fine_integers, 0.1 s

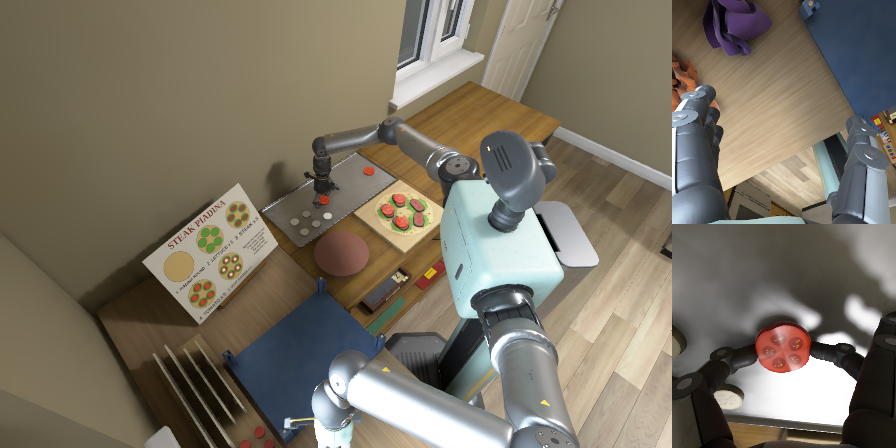R 476 -607 5, 0 -2 -100, -51 -86 2, 47, tips 0 -34 129, 23 96 135, 0 31 130, -23 96 134. L 450 368 295, 0 0 -100, 0 -100 0, 126, tips 0 76 145, 23 -74 147, 0 -74 147, -23 -74 147. Base. Camera 457 542 1216, -2 -64 -77, -100 3 1
47568,-60739,543,30094,-8247,54,4723,0,-3382,12937,2303,9608,13474,0,3111,13039,-2303,9633,13421,45018,36808,29531,31409,11,-31,12610,0,7575,14486,2303,-7409,14653,0,-7409,14653,-2303,-7409,14653,0,0,0

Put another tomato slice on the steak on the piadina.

47484,-60693,521,30108,-8239,25,4403,0,-3289,13046,2303,9778,13315,0,2823,12956,-2303,9481,13580,45049,36760,29548,31413,20,-16,12610,0,7575,14485,2303,-7410,14652,0,-7410,14652,-2303,-7410,14652,-8,-3,1
